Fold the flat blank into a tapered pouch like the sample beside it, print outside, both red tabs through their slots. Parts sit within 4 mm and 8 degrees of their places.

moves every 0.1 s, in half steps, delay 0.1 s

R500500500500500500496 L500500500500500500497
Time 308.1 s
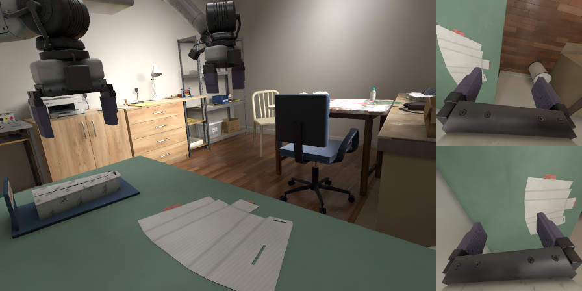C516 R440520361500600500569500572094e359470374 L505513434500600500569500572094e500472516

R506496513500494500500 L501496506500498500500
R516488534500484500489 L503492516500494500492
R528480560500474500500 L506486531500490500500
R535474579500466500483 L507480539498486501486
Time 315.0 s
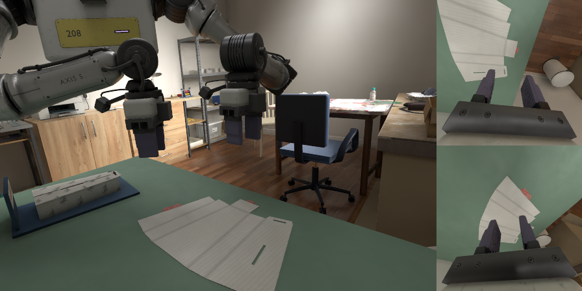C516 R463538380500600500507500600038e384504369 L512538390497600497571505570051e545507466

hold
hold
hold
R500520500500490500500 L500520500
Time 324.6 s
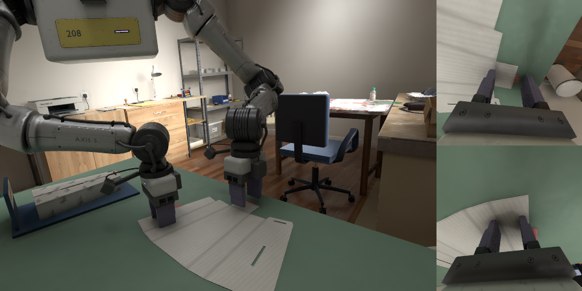C516 R463578381500600500449500586038e384511376 L512575392497600497570505571050e536516471

hold
L501506498
L499510497500502500500
L499512497
L498510499
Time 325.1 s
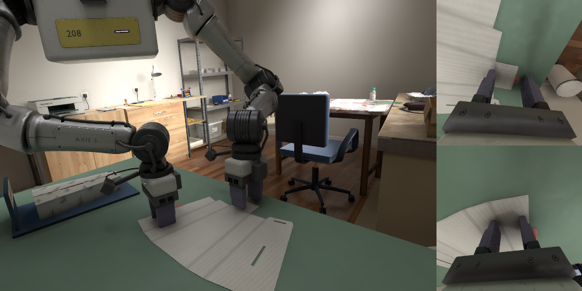C516 R463578381500600500449500586038e384511376 L512577392497600497570504571050e536517471

L493508495
L490504490
L490500490
L493498495500500500500
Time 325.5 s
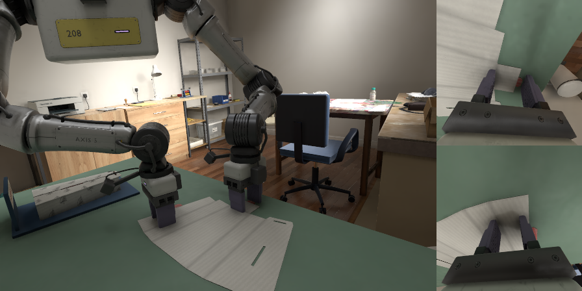C516 R463578381500600500449500586038e384511376 L511578391497600497571504570050e535518470

L493492495
L493486495
L493484495
L494486498
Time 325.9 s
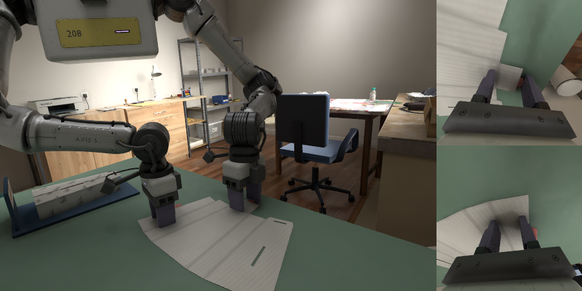C516 R463578381500600500449500586038e384511376 L511577391498600498571503571051e535518469

L501494503
L506506509
L508516510
L504520505
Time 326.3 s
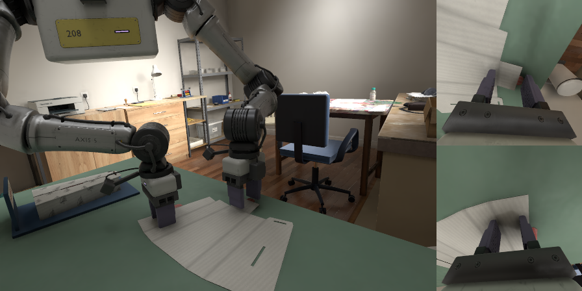C516 R463578381500600500449500586038e384511376 L511576391497600497571504570050e535517470

L495514497
L490504493
L490496493
L493490495
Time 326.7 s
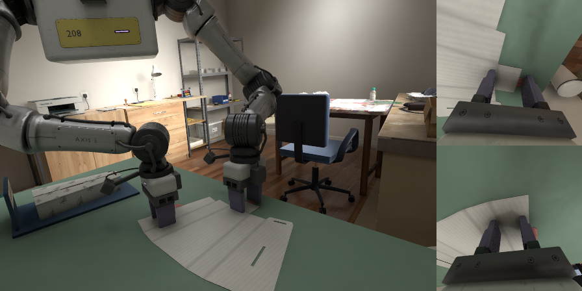C516 R463578381500600500449500586038e384511376 L511578391497600497571504570051e534518470

L493482495498500503500
L493478493494500505500
L490476490493500507500
L488476489492500509500
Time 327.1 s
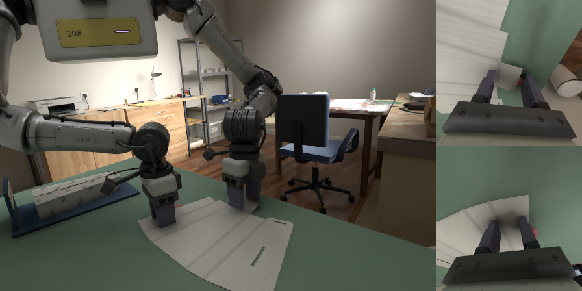C516 R463578381500600500449500586038e384511376 L510575390496600496571505571051e535517470

L485476490492500509500
L484480489492500509500
L483484486
L484488484499500502492
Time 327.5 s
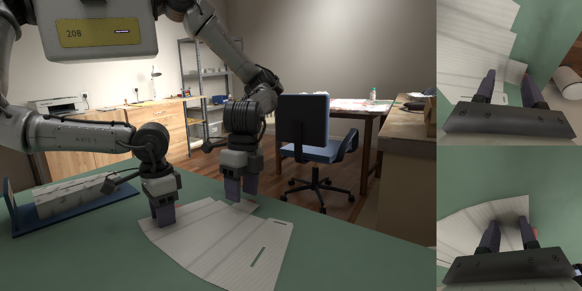C516 R463578381500600500449500586038e384511376 L508570388491599491570513570050e536517470

L484494484
L485502487500500500486
L486508488
L485512487
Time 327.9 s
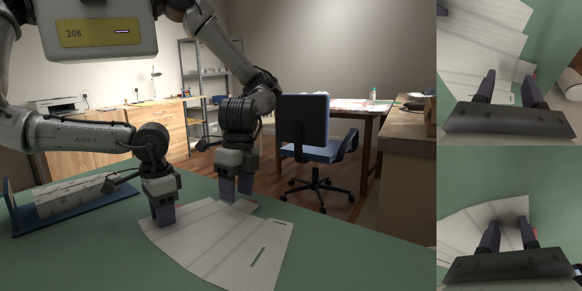C516 R463578381500600500449500586038e384511376 L505569385491599490570513570046e534518467

L484516484
L484520484
L483522486
L486522488
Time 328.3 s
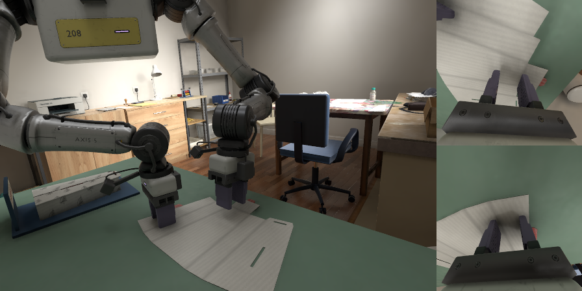C516 R463578381500600500449500586038e384511376 L502572382490599490570513570036e531520464

L490522490502500497500
L493520495507500493500
L496512499
L498504499502500497500
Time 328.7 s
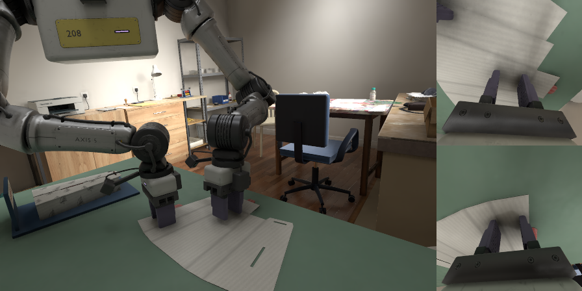C516 R463578381500600500449500586038e384511376 L500577380493599493570510570036e527522461

L502500501
hold
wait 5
L501498503
L504490505501500498500
